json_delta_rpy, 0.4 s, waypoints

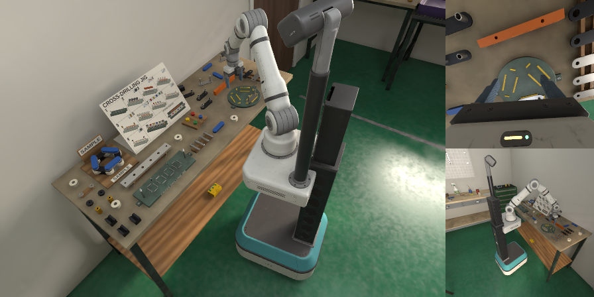R 461 -389 88, 0 0 -100, -39 -92 0, 88. Base. Camera -179 896 1136, 34 -57 -75, -90 -43 -8

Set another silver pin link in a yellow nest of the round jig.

{"arm": {"position": {"x": 162.0, "y": -27.5, "z": -5.8}, "rotation": {"roll": 0.0, "pitch": -0.3, "yaw": -15.8}}}
